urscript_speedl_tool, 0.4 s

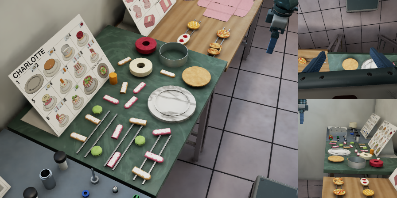R 445 768 990, -1 100 3, -37 3 -93, 110. Base. Camera 1065, 0 74 67, 100 1 0

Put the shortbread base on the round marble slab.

speedl(in_tool([-0.123, -0.086, 0.101, 0.55, -0.38, -0.64]), a=5)
rq_move(0)
set_base([0.000, 0.000, 0.000])
